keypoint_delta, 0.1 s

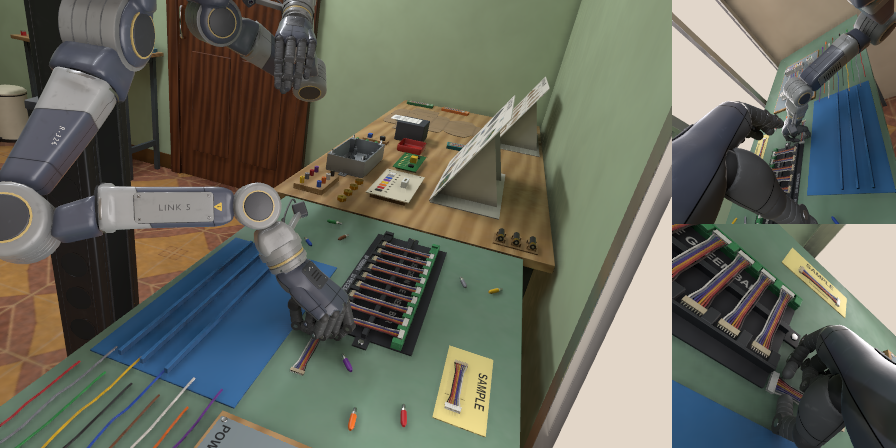R 34 494 597, 2 100 -1, 94 -2 -35, 7, tips 13 31 107, 19 62 108, 7 45 63, -10 42 56, -22 42 51. L -82 173 934, 1 97 -26, -5 26 97, 96, tips 15 12 123, 21 -106 124, 4 -106 125, -13 -107 122, -28 -104 102. Base. Camera 490, 5 44 90, 99 -12 0

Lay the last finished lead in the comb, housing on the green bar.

R500501498495499502504499498t501500500i499501500m500500501r500500501l500500501 L500500500 B500500500
